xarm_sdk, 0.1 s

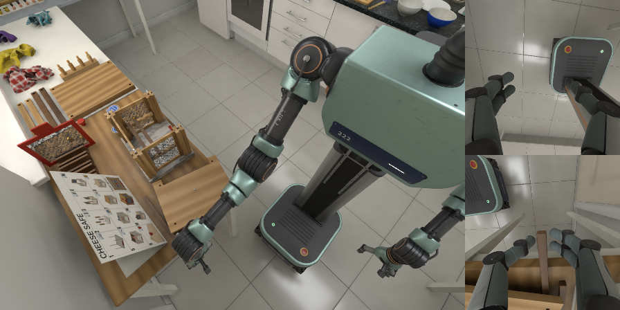R 583 -217 816, -1 0 -100, 100 -8 -1, 22, tips 0 -20 145, 12 19 147, -12 19 147. L 112 290 711, 0 0 -100, 0 -100 0, 90, tips 0 54 145, 12 -53 147, -12 -53 147. Base. Camera 566 -41 1734, -36 -36 -86, -69 72 -2
right.set_servo_cartesian([582.8, -217.1, 815.5, -179.3, 0.1, 85.2])
right.set_gripper_position(150)
right.move_thumb(0.0, -20.2, 145.3)
right.move_index(11.5, 19.4, 146.8)
right.move_middle(-11.5, 19.0, 146.6)
left.set_servo_cartesian([111.9, 289.6, 710.8, -179.9, 0.0, 0.1])
left.set_gripper_position(607)
left.move_thumb(0.0, 54.2, 145.3)
left.move_index(11.5, -53.0, 147.0)
left.move_middle(-11.5, -53.0, 147.0)
base.move(0.0, 0.0, 0.0)

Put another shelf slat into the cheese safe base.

right.set_servo_cartesian([582.3, -229.7, 820.5, -179.2, 0.1, 85.7])
right.move_thumb(0.0, -19.5, 145.3)
right.move_index(11.5, 19.2, 146.7)
right.move_middle(-11.5, 18.7, 146.5)
left.set_servo_cartesian([111.9, 289.7, 710.7, -179.9, 0.0, 0.1])
left.move_thumb(0.0, 54.1, 146.1)
left.move_index(11.5, -53.3, 146.9)
left.move_middle(-11.5, -53.3, 146.9)
